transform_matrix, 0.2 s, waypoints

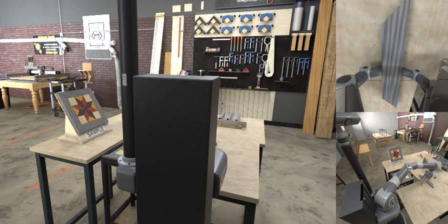R 756 179 13, -7 0 -100, -100 -4 7, 45, tips 0 -36 158, 30 123 159, 0 32 160, -30 123 158. Base. Camera -599 -188 543, 90 38 -24, 39 -92 1
matrix: 0.038 -0.997 -0.068 0.756 -0.999 -0.038 -0.004 0.179 0.001 0.068 -0.998 0.013; gripper: 0.045; thumb: 0.000 -0.036 0.158; index: 0.030 0.123 0.159; middle: 0.000 0.032 0.160; ring: -0.030 0.123 0.158
base: 0.000 0.000 0.000

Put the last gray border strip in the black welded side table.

matrix: 0.042 -0.997 -0.067 0.757 -0.999 -0.042 -0.003 0.179 0.000 0.067 -0.998 0.015; gripper: 0.028; thumb: 0.000 -0.033 0.156; index: 0.030 0.110 0.168; middle: 0.000 0.028 0.158; ring: -0.030 0.110 0.168
